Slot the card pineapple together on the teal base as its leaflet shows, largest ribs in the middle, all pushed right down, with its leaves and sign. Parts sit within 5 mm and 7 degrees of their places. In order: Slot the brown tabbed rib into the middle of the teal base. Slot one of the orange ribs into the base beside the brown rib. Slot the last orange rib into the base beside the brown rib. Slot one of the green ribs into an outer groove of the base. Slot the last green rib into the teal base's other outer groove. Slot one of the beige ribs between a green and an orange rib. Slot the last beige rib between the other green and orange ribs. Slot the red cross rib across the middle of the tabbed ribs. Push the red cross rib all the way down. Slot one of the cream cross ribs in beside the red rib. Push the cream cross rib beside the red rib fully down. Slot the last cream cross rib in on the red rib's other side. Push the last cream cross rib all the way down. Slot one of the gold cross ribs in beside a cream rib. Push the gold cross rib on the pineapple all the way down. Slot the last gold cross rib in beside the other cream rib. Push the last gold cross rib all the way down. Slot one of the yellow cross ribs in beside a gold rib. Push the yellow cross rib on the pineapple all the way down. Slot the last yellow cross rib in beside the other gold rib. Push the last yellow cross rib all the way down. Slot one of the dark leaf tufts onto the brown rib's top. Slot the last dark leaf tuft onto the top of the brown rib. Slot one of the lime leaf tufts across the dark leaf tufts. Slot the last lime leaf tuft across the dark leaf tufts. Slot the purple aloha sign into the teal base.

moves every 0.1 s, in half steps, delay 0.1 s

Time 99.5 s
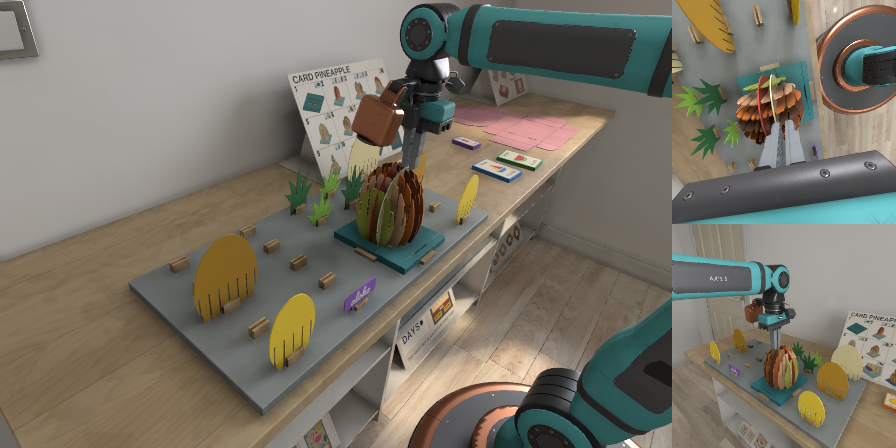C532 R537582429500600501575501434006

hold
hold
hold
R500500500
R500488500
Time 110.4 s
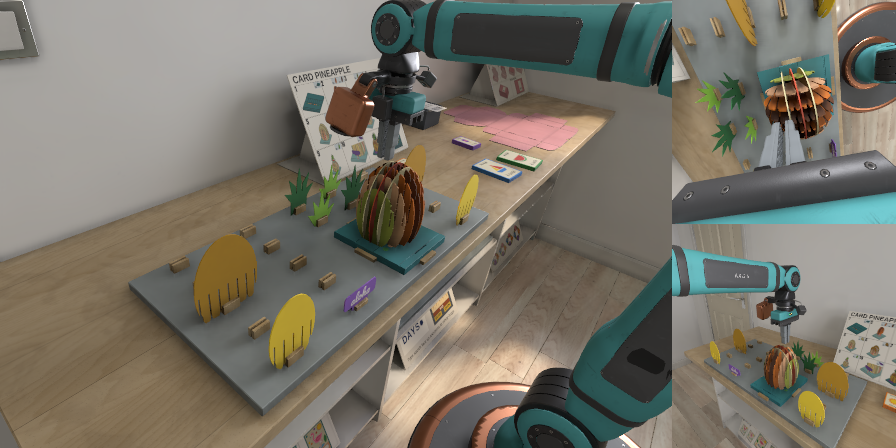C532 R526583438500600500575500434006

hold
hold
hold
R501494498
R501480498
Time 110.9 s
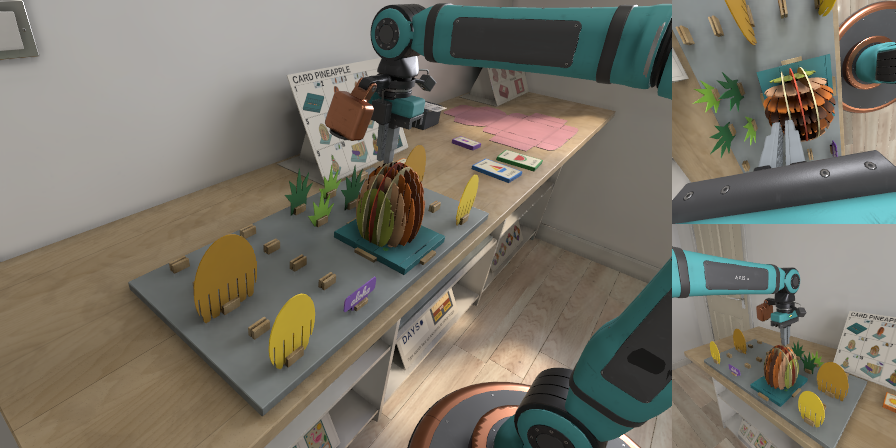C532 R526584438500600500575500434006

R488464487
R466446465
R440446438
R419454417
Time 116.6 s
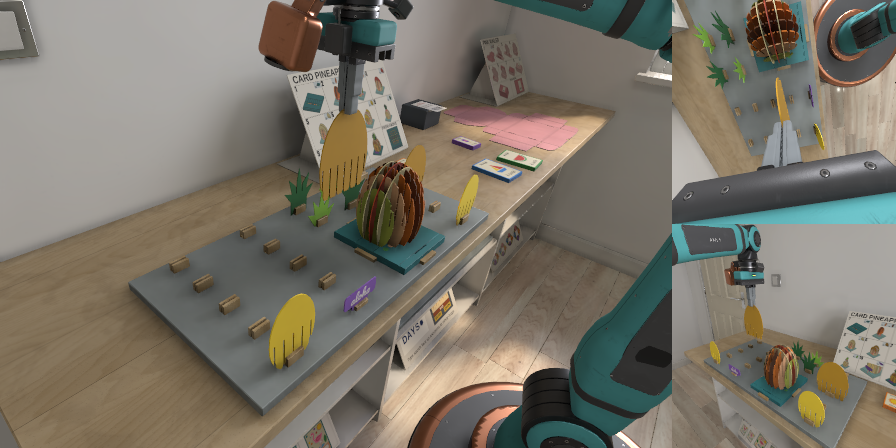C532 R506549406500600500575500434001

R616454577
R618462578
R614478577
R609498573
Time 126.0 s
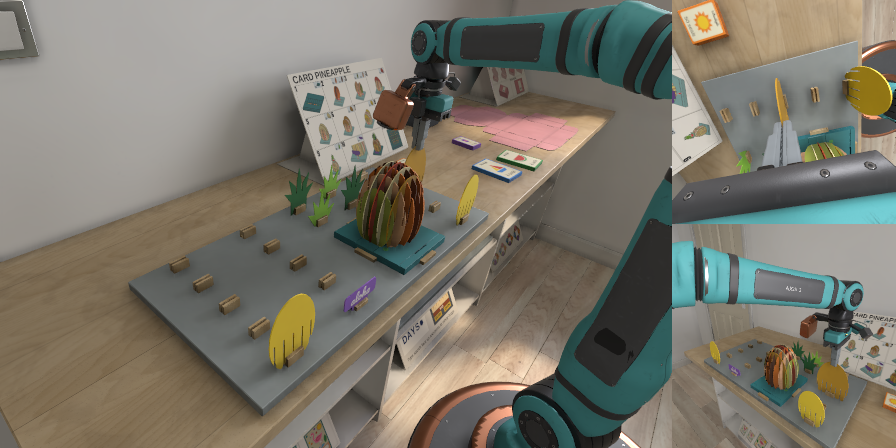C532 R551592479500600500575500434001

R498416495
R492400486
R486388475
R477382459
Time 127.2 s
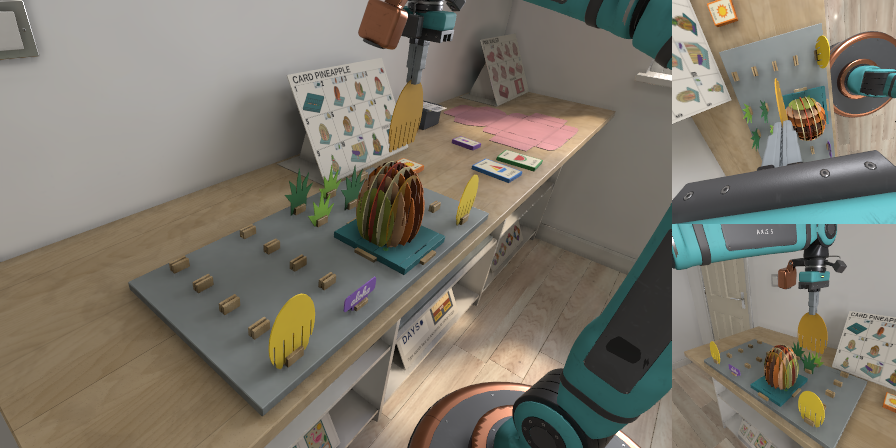C532 R536548457500600501575500434001

R437474396
R448500413
R466526439
R481538467
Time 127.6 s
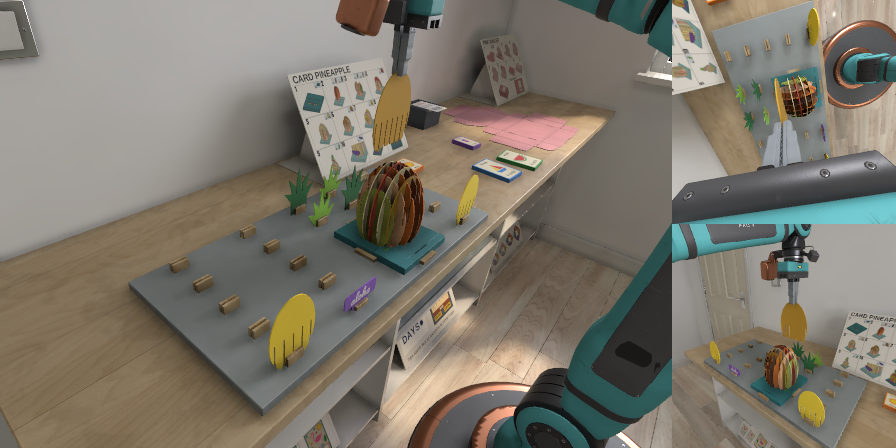C532 R528544443501600501575500434001

R493536484
R498522495
hold
hold
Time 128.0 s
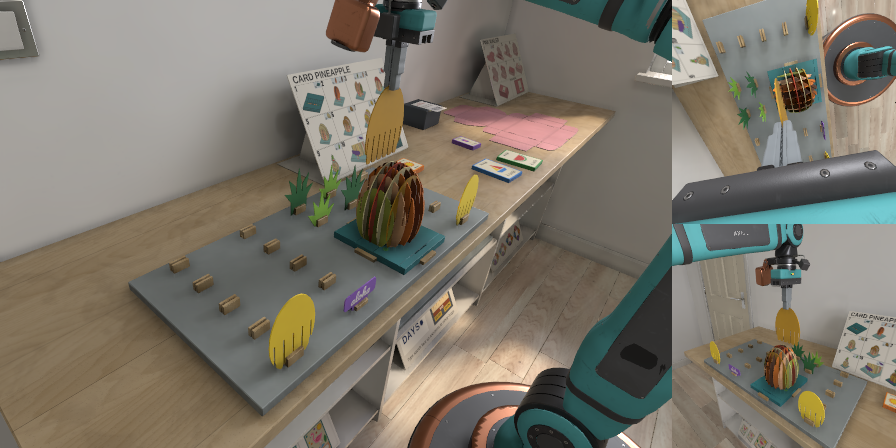C532 R525549439500600500575500434001

hold
hold
R503502497498500499500
R503504497497500497500
R503508499
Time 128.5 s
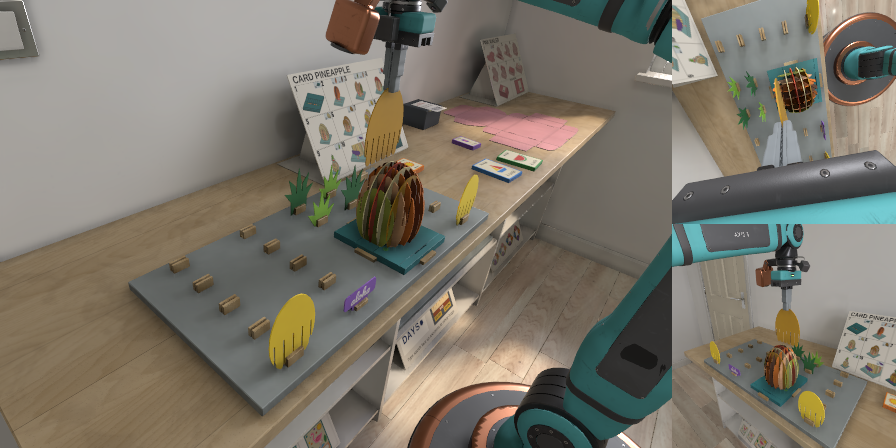C532 R525550439501600499575499434001

R503510499
R501516498
R501522498
R501540498
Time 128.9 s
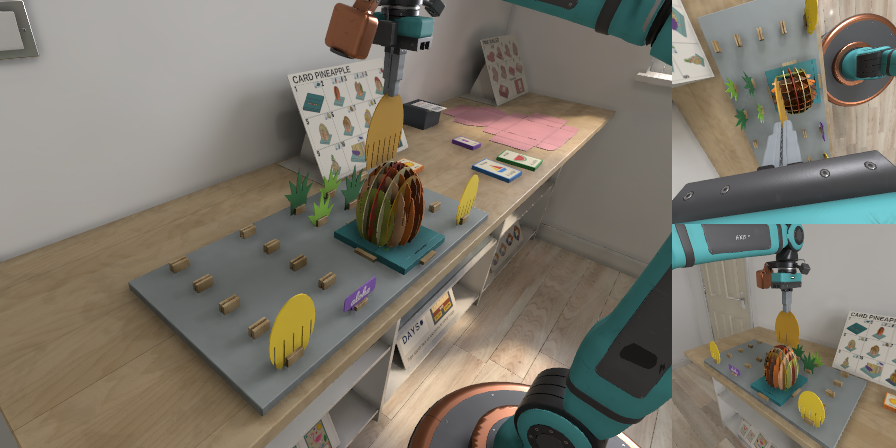C532 R525553439502600499575498434001

R503556499
R503570499
R503576499
R503578499
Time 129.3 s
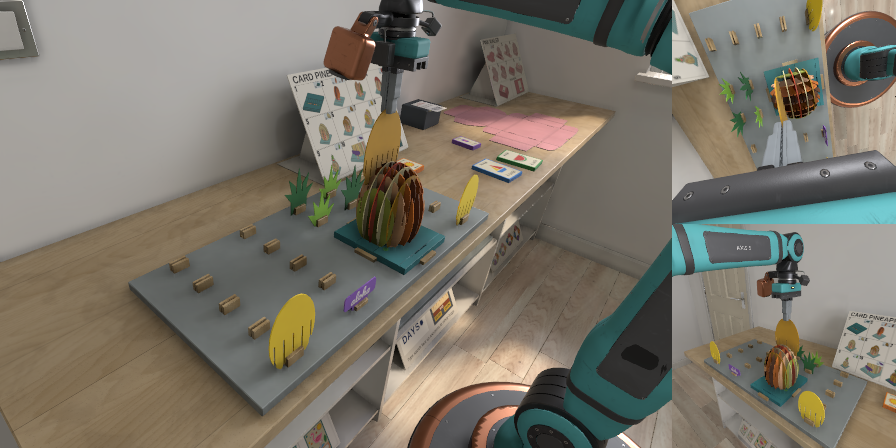C532 R525563439502600499575498434001

R503576499
R501566498
R501554498
R501546498
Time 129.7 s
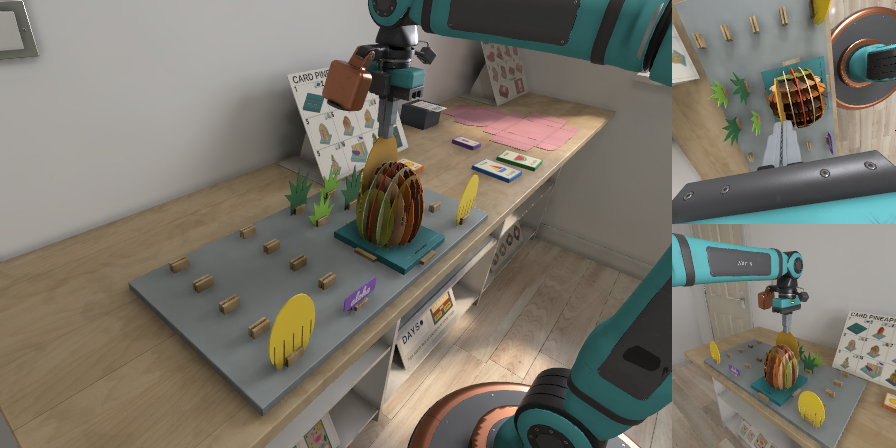C532 R525573439502600499575498434001

R503542499
R503542499
R501540498
R501532498
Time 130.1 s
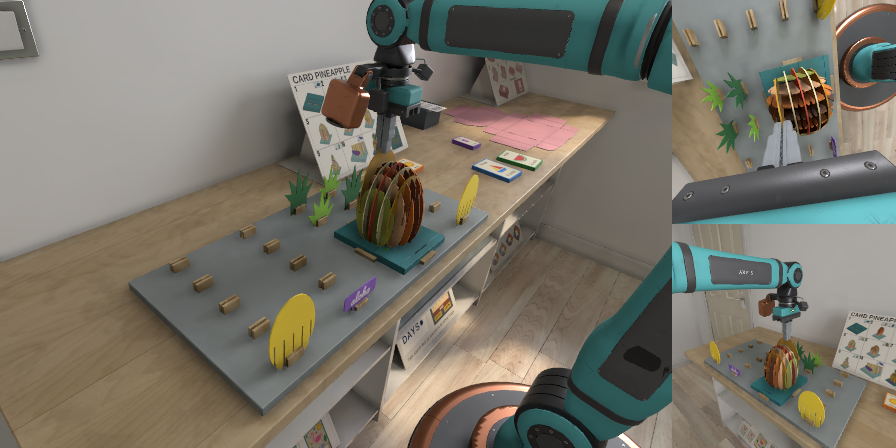C532 R525580439502600499575498434001

R501520498
R503510499
hold
hold
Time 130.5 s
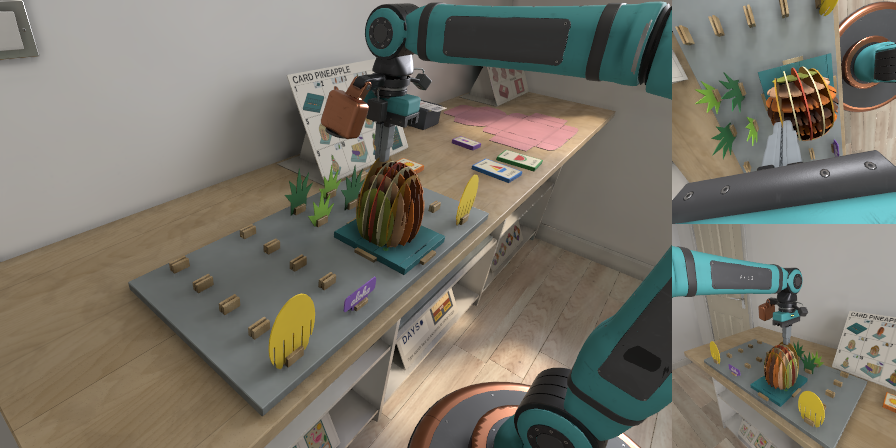C532 R525584439502600499575498434001

hold
R501498498500500500510
R501498498500500500507
R501496498
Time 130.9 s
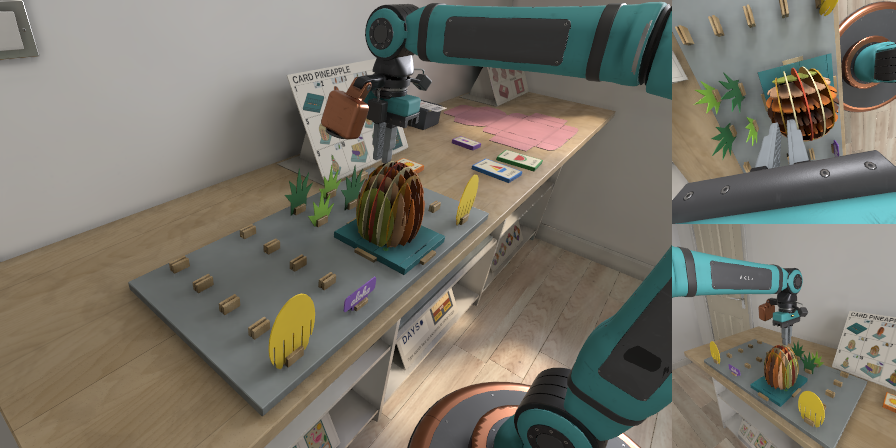C532 R525584439502600499575498434011

R503488499501500503500
R500480500503500503500
R493480506
R487490512
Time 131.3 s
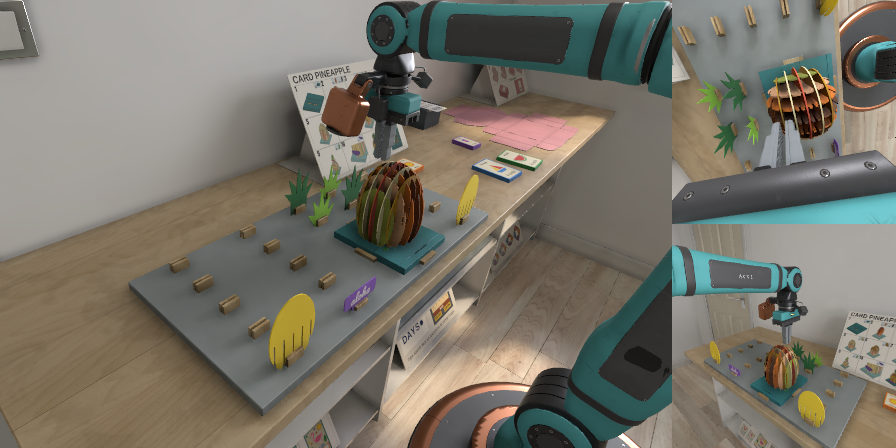C532 R525582440500600500575499434006

R487510512
R491528507
R497530501
R501526498
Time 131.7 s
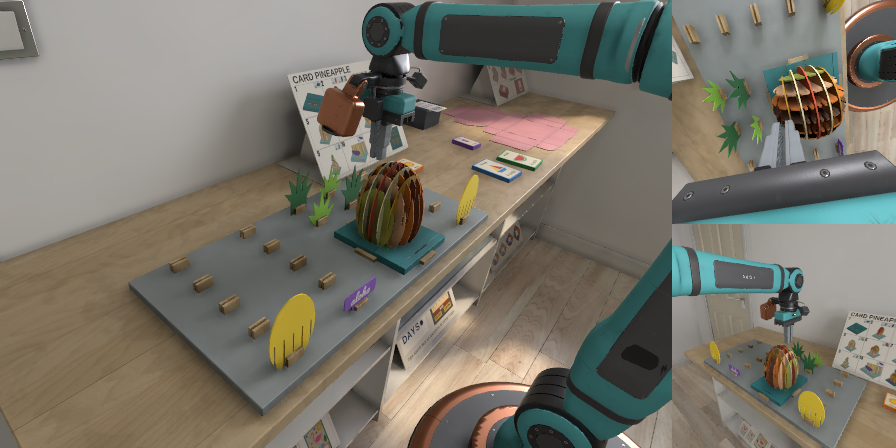C532 R523585441500600500575500434006

hold
hold
hold
R500500500
R500488500
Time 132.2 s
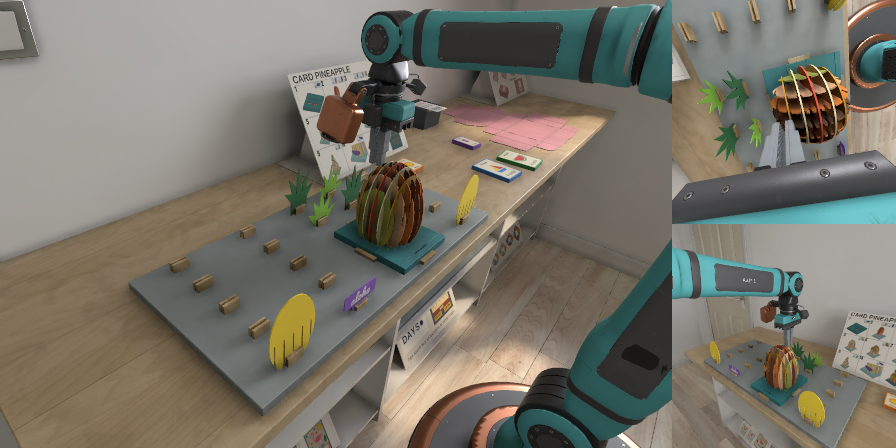C532 R523587441500600500575500434006

R500472496
R494448476
R487432452
R474438419
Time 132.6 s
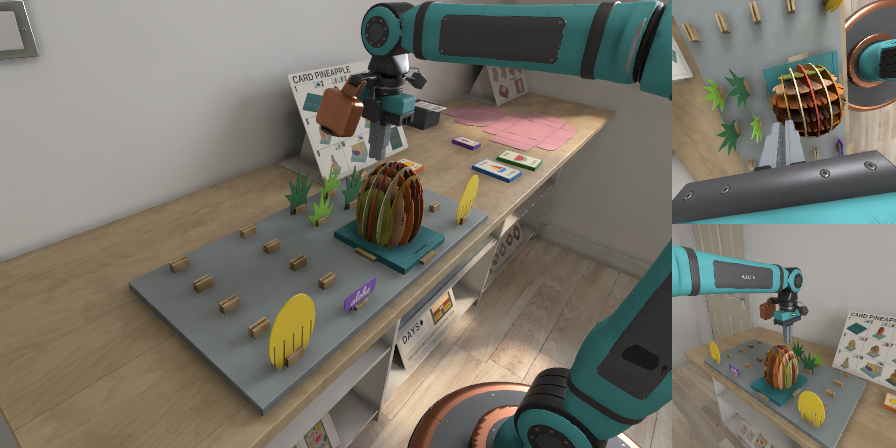C532 R522582440500600500575500434006

R462456393
R454476375
R452488365499498502514
R452496363
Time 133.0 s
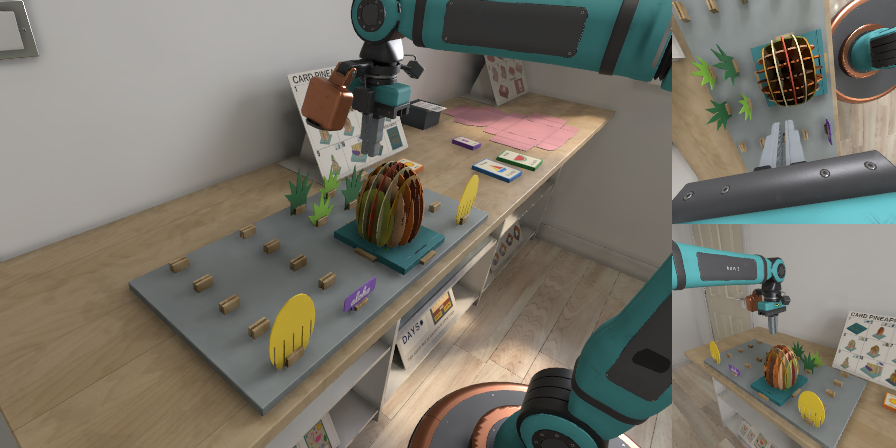C532 R516576424501600501575500434007

R451502361
R451508361
R451512361
R451514361
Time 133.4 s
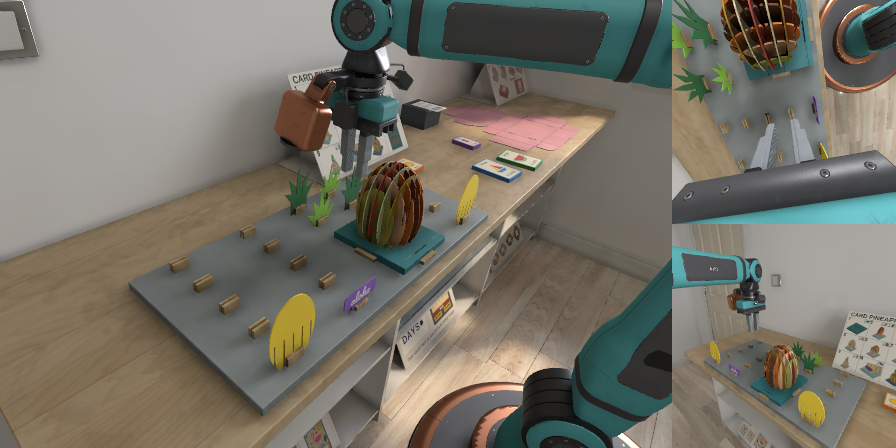C532 R508576403500600501575501434020

R451518361
R450522363
R452526363
R452532363
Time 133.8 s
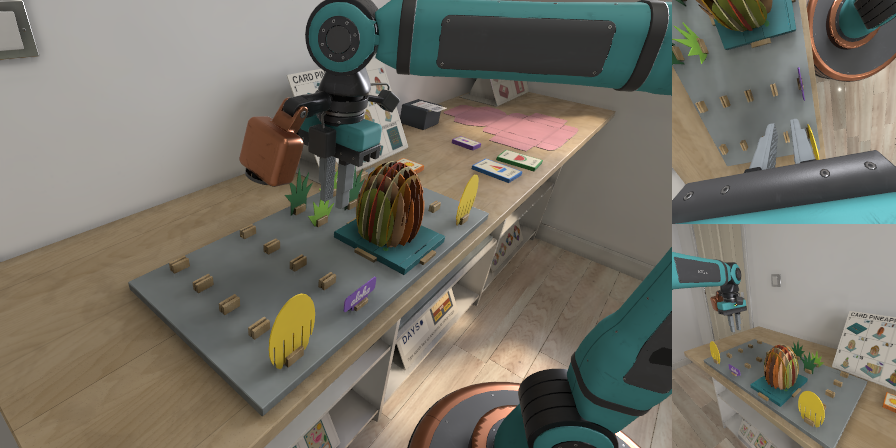C532 R500579381500600501575501434020

R453536366
R455542373
R460546383
R467548408
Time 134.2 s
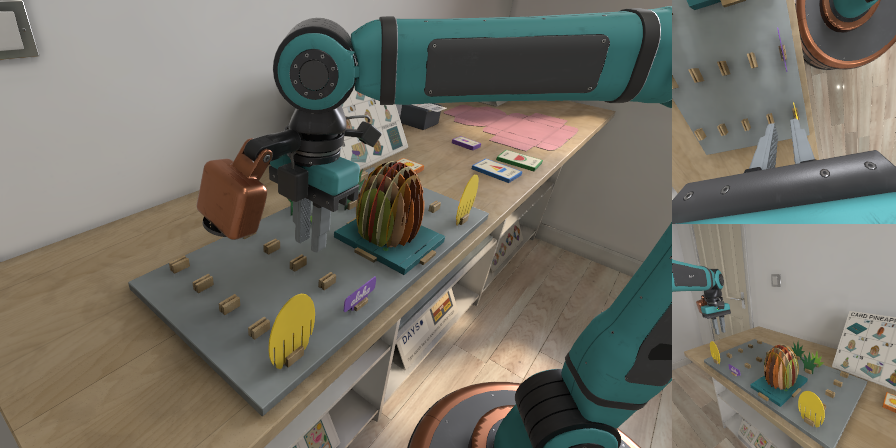C532 R491586359500600501575501434020

R479548432
R488538459
R495528479
R499516491
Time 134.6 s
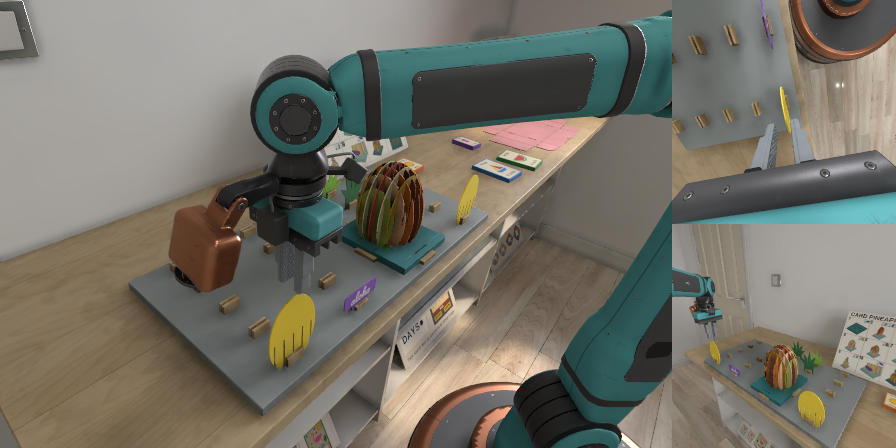C532 R488592351500600501575500434020

hold
hold
hold
hold
R503506499
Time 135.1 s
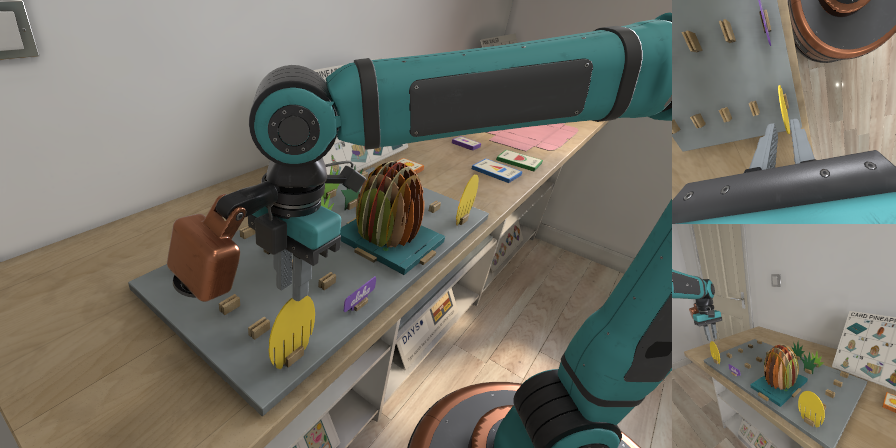C532 R488594350500600500575500434020

R504516500
R504522500
R504522500
R504518500
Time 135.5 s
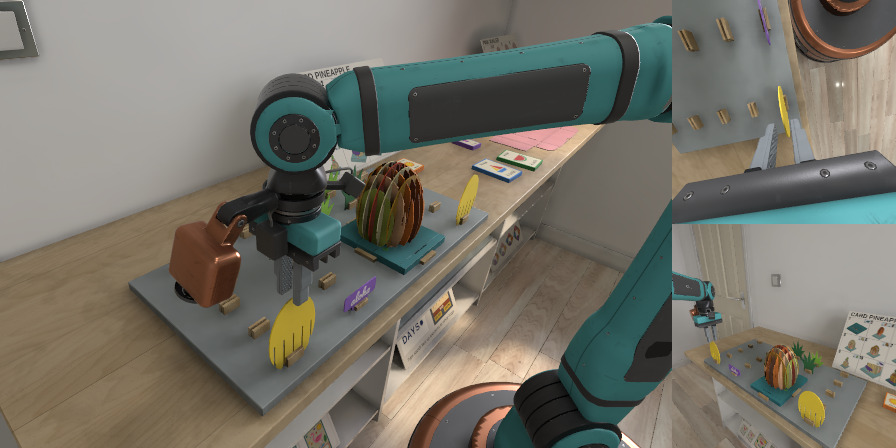C532 R488596350500600500575500434020

hold
R503506499
hold
hold
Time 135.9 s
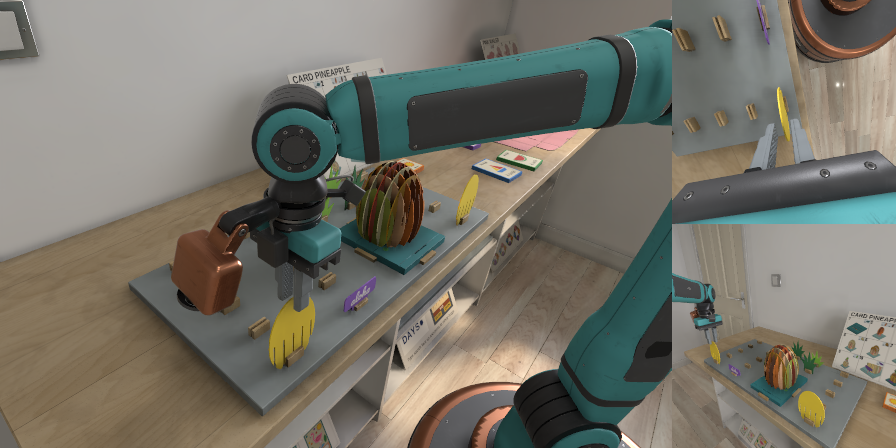C532 R488598350500600500575500434020

R502498501500500500480
hold
hold
R503496499
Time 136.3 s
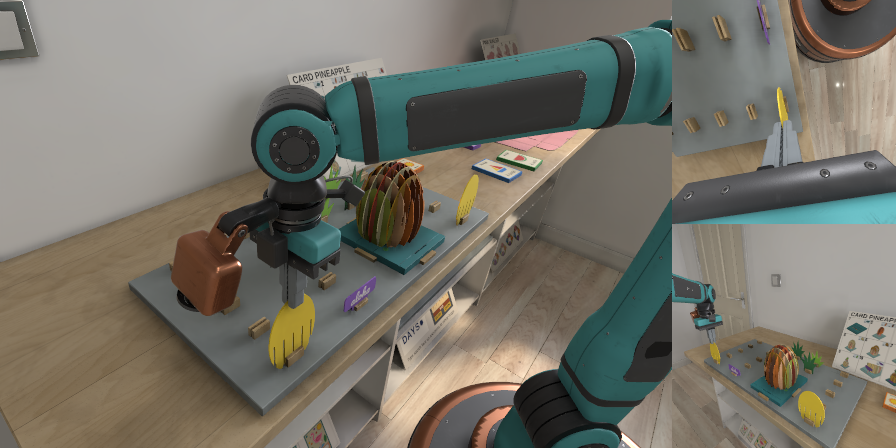C532 R488599350500600500575500434001

R503492499
R503472499
R504450501
R513428511
R522418526
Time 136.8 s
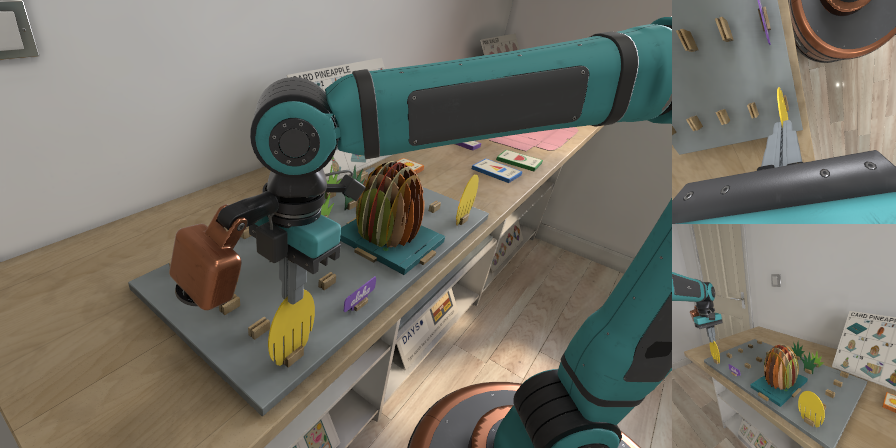C532 R488595350500600500575500434001

R538414547
R551416567
R562420582
R570424591
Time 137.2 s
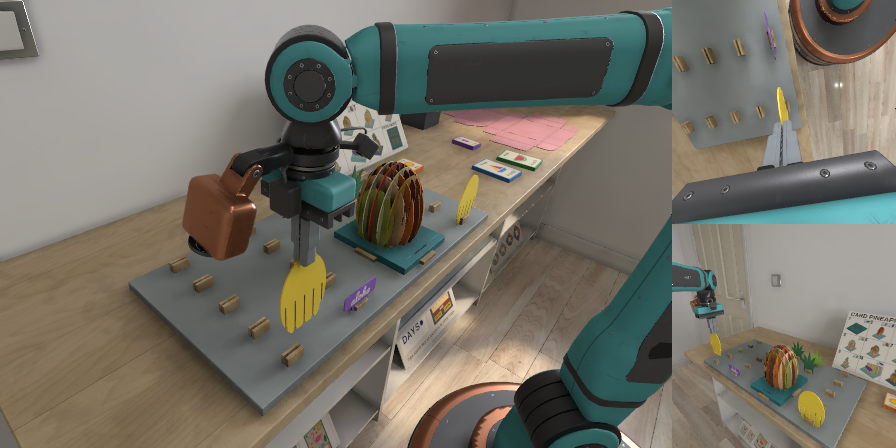C532 R494581358500600500575500434001

R572430597
R573434599
R574438602
R576440603
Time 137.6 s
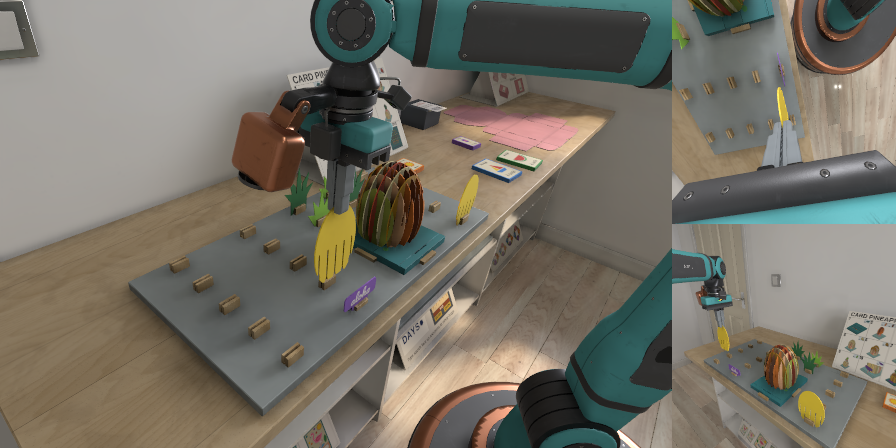C532 R503572371499600499575500434001

R578444603
R578444603
R577448605
R577450605
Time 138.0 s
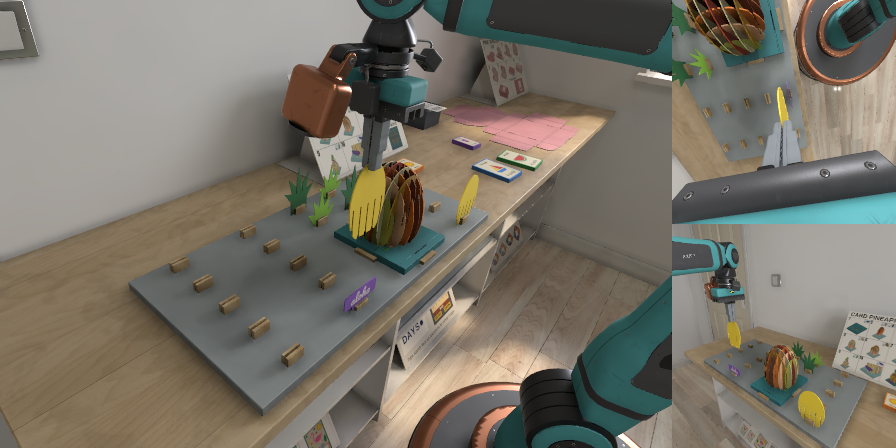C532 R515563387499600499575500434001

R579456606
R578458608
R580464608
R579472610
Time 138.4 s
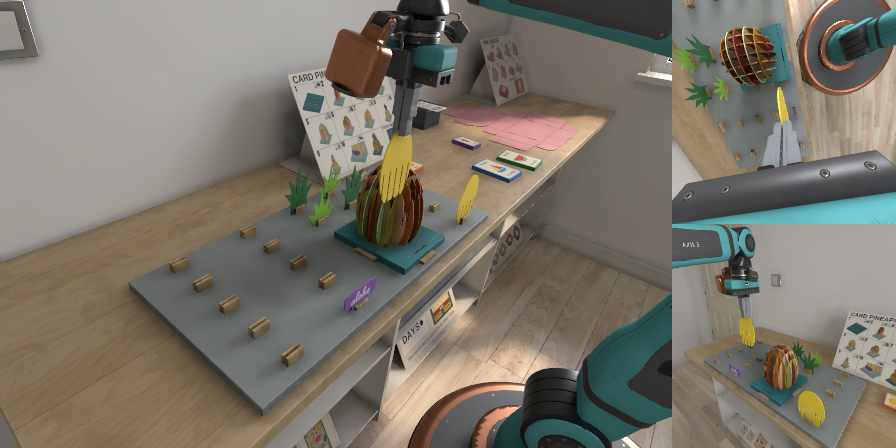C532 R528555406499600499575500434001

R576490603
R567510593
R548534564
R527548536
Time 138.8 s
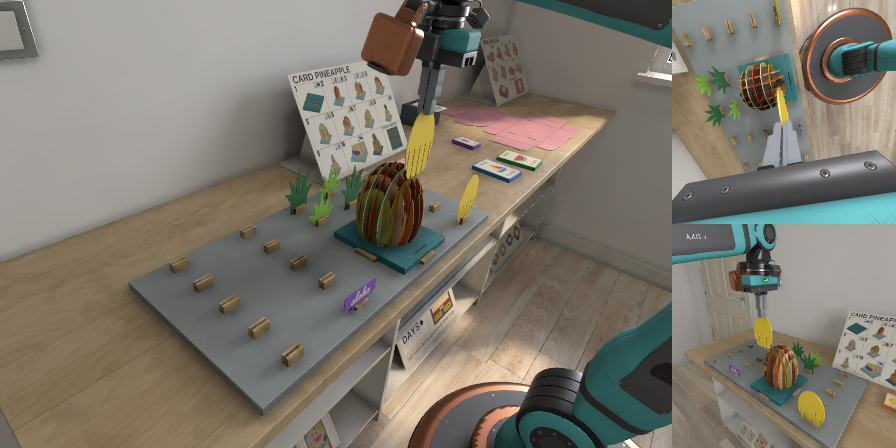C532 R540554421499600499575500434001

R512544513
R505532504
R504518501
hold
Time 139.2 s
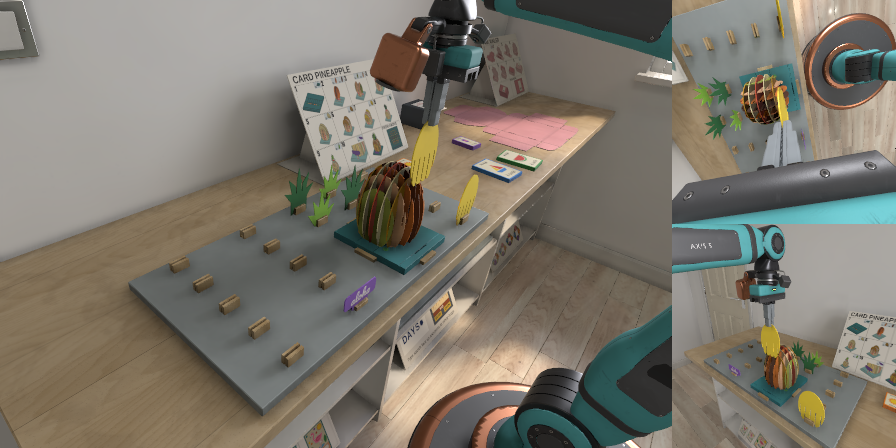C532 R542560424500600500575500434001

hold
R501498498
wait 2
R501500498504502501500
R501504498505502504500
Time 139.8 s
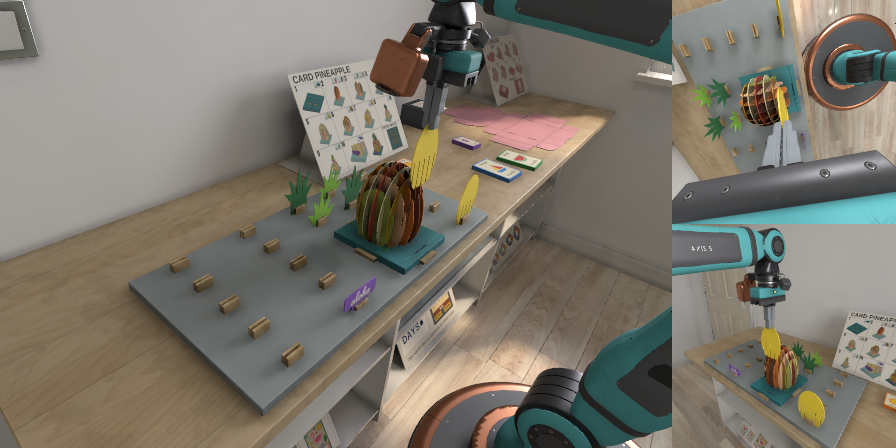C532 R542561425500600500575500434001

R501508498
R501510498
R501516498
R501522498
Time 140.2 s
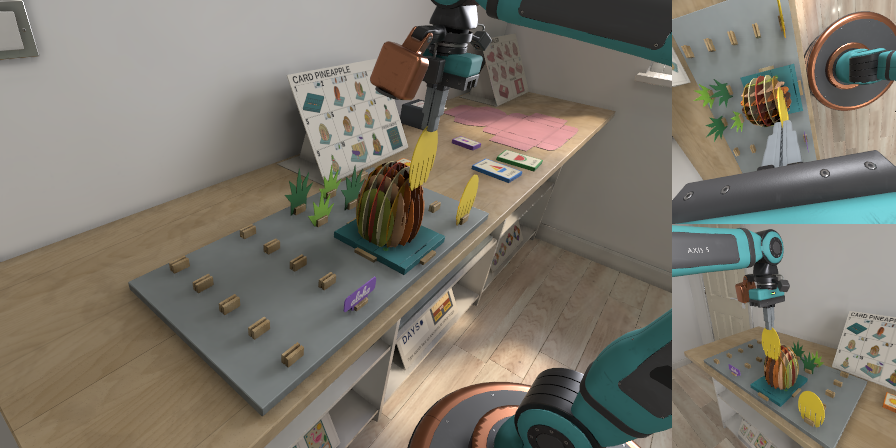C532 R542562425498600502575503434001

R503542499
R503562499
R503578499
R501582498
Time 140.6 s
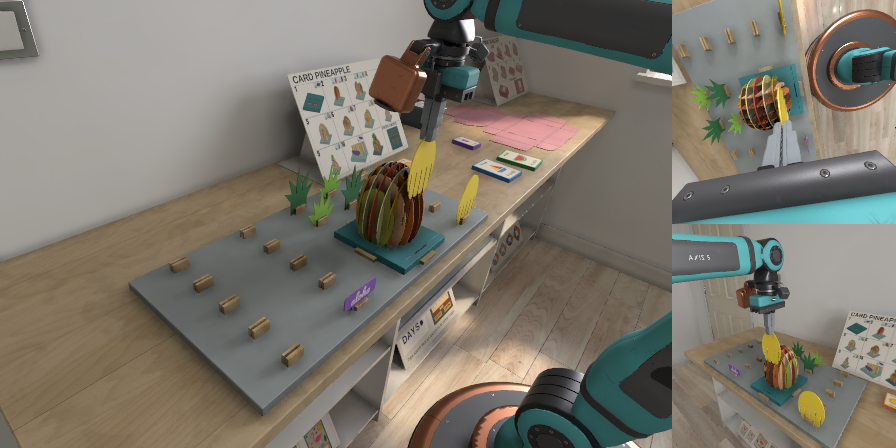C532 R542570425498600502575503434001

R501570498
R501556498
R501552498
R501550498
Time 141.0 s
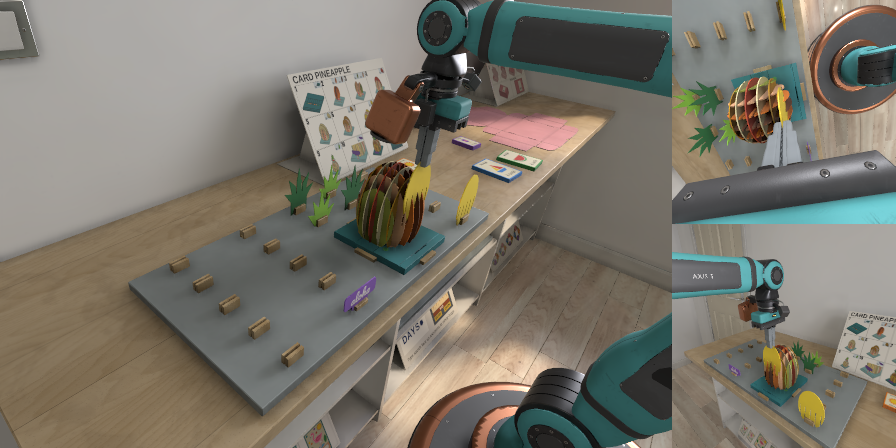C532 R542580425498600502575503434001

R501540498
R501526498
hold
hold
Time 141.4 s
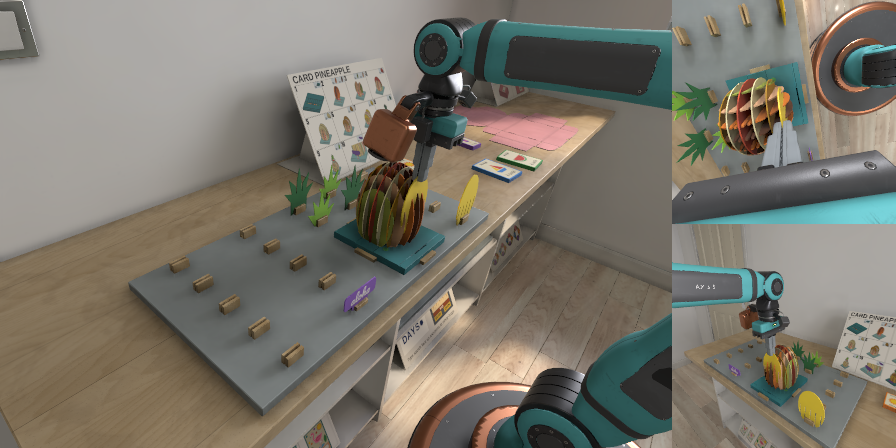C532 R542587425498600502575503434001

hold
hold
R503498499500500500510
R503498499500500500507
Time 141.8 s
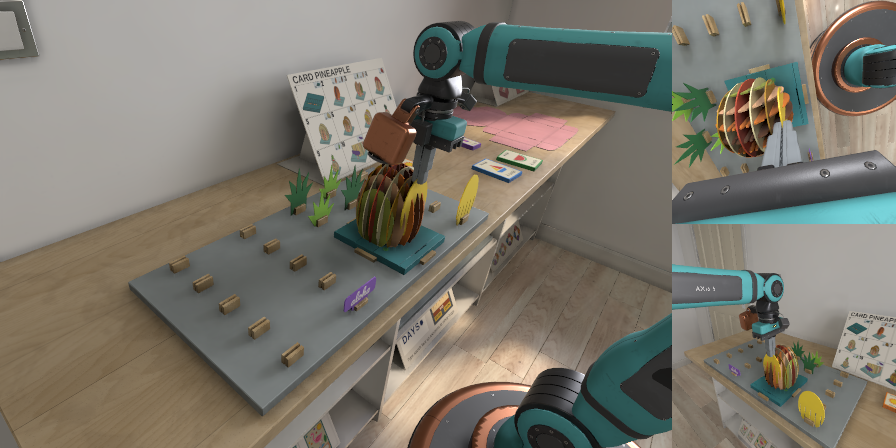C532 R542588425498600502575503434006

hold
R501500498
R501498498
R501488498498500499500
R503480497497500497500
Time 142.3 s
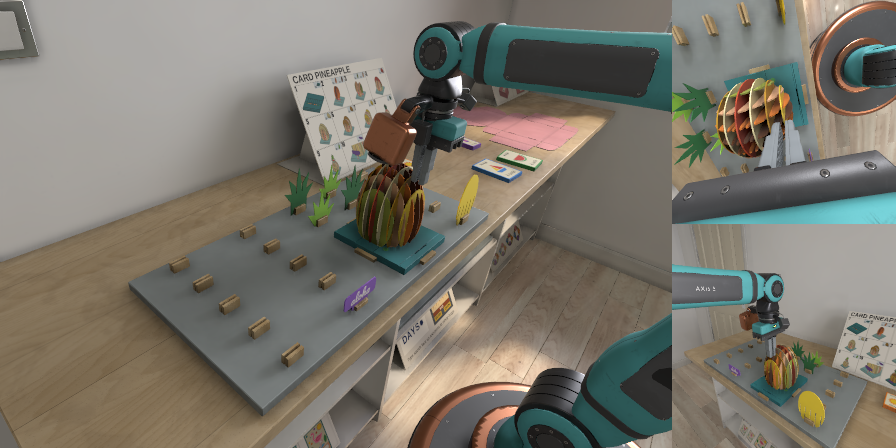C532 R542588425498600502575503434006

R510480491
R517490485
R517510485
R511528489
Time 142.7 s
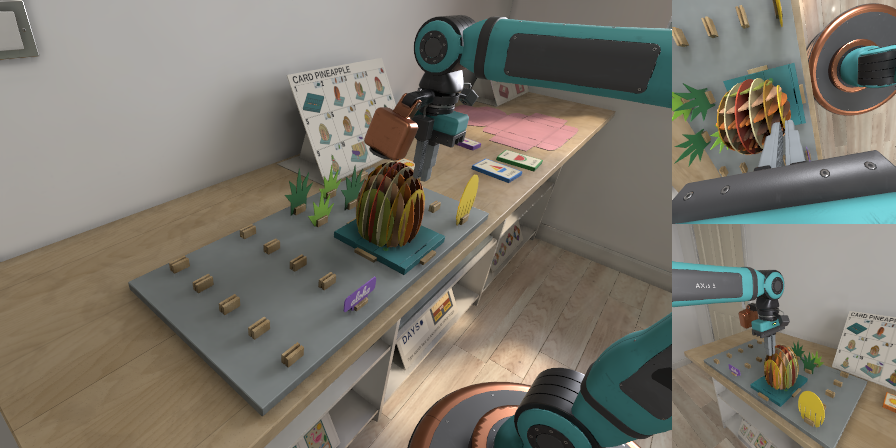C532 R543585423500600501575501434006

R504538495
R501536498
R501526498
R503518499
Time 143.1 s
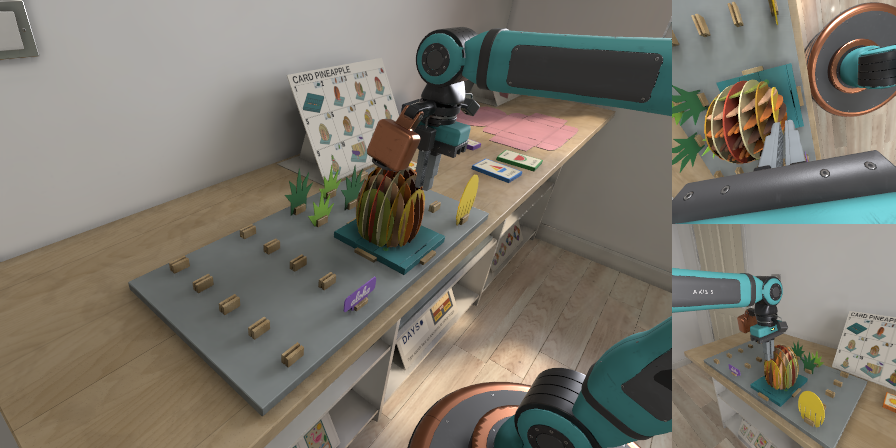C532 R544590423500600501575500434006

R501510498
hold
hold
R501500498
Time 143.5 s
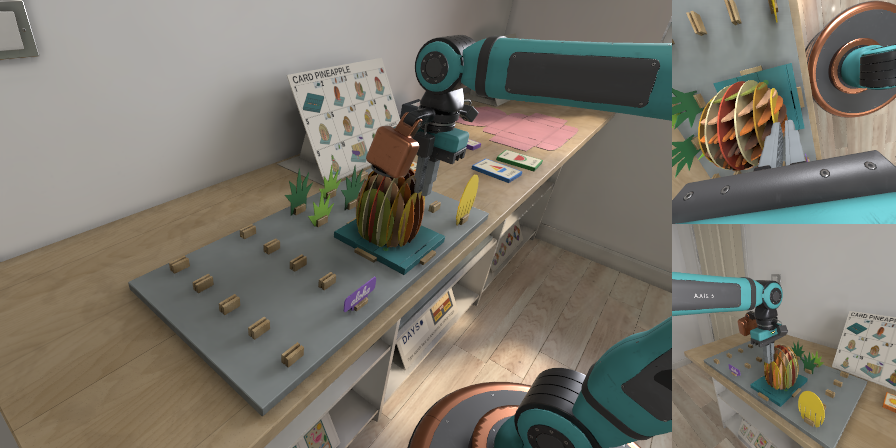C532 R544592423500600501575501434006

R501488498
R503470499
R509440505
R521418517
R549426540
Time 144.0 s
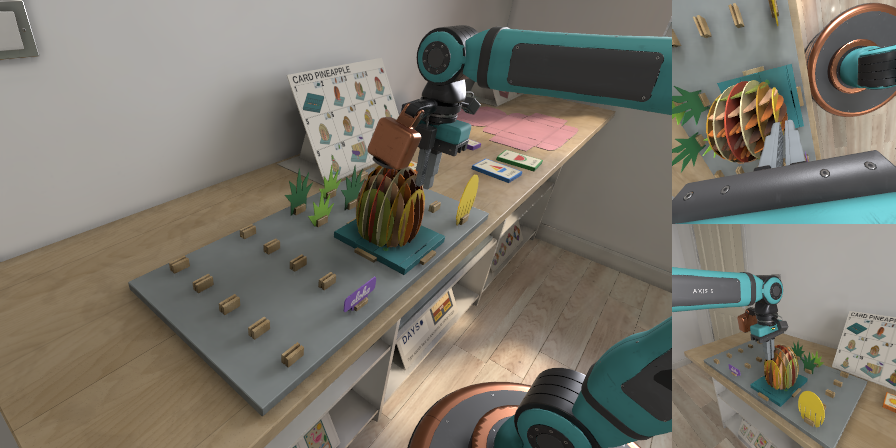C532 R544587423500600501575501434006

R576448564
R596476585
R606496593501500498514
R609512596
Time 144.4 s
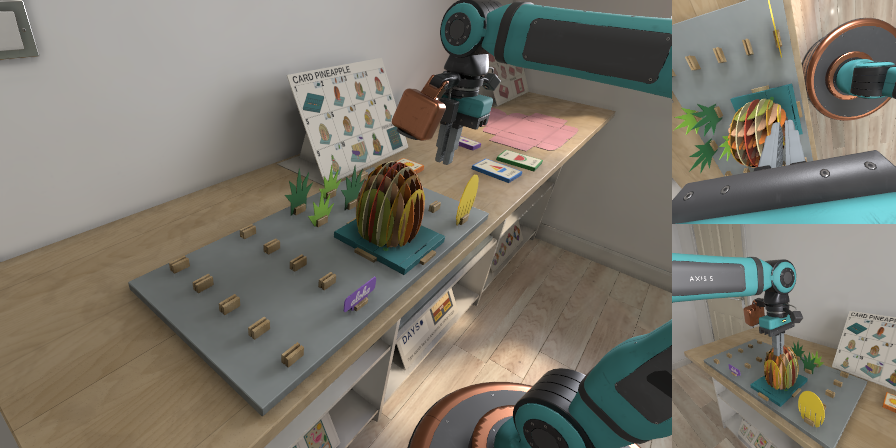C532 R556580433499600500575501434006

R607524593501500498500
R601538587
R592550579
R570556562
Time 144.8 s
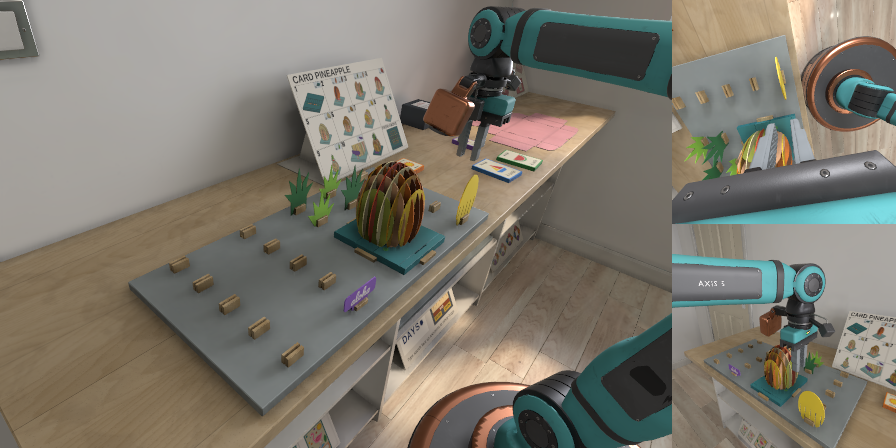C532 R572584448499600500575501434020

R551556541
R528544522
R515532510
hold
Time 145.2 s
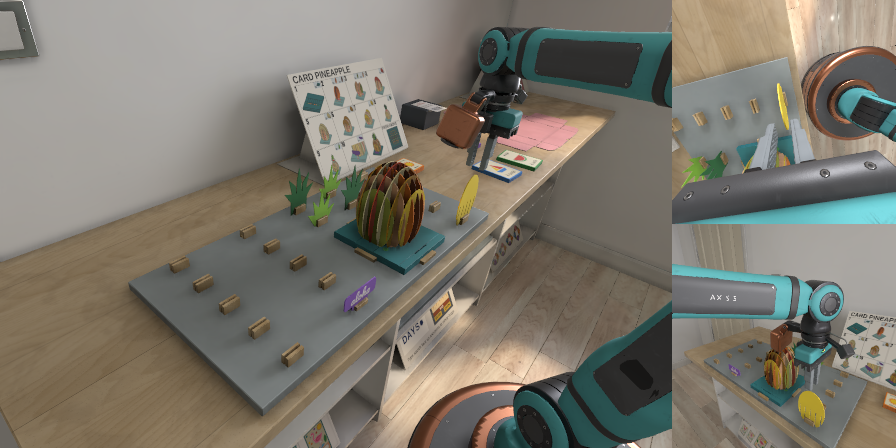C532 R579592454499600500575500434020

hold
R501502498
R501500498
hold
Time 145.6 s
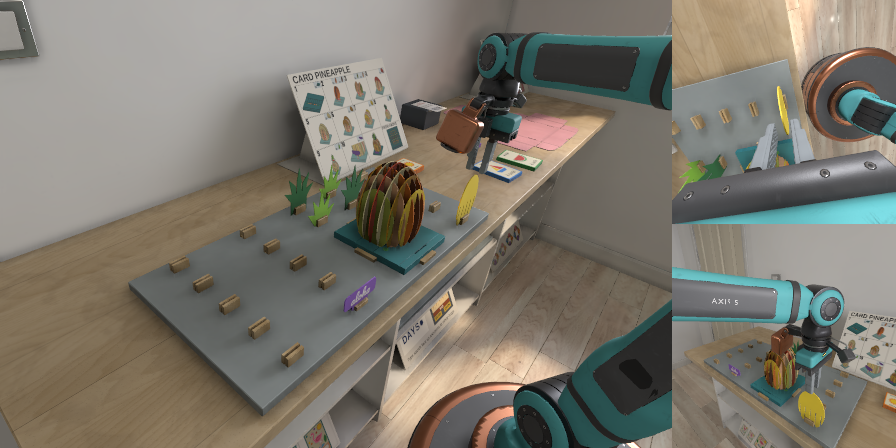C532 R580593455500600500575500434020

hold
R501508498
R501516498
R500524500
R500524500
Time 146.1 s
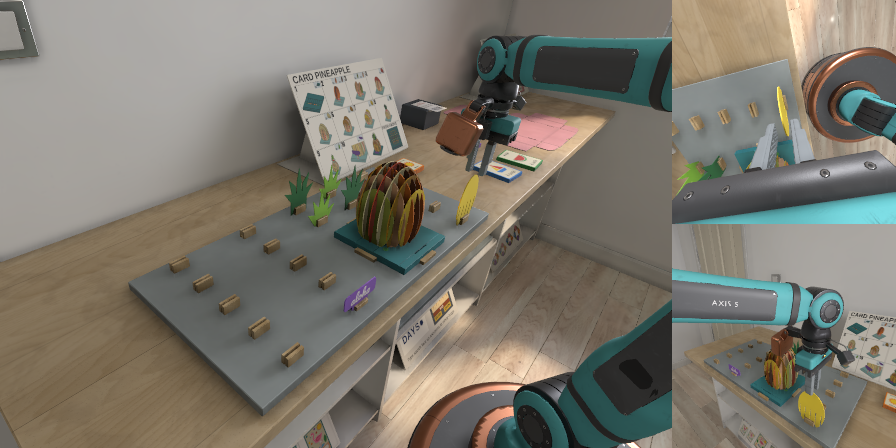C532 R580595455500600500575500434020

R501518498
R501510498
R501504498
hold
